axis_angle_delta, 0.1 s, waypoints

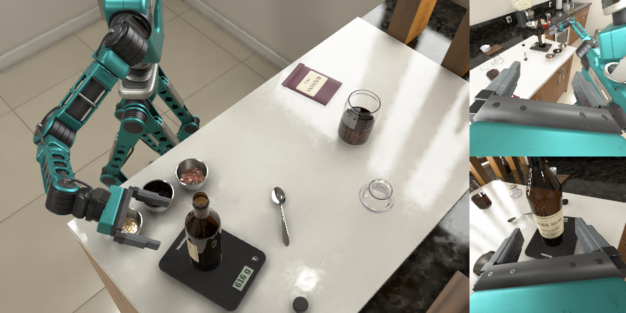R 187 -717 173, 94 -9 -32, -10 -100 0, 94. L 293 86 414, -9 -96 -28, -96 16 -24, 94. Camera 355 -1201 1109, -1 58 -81, 100 2 1

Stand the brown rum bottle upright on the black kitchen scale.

right position: -2.4 0.2 1.5; rotation: 0.02 0.75 0.66 0.4
left position: 0.0 0.0 0.0
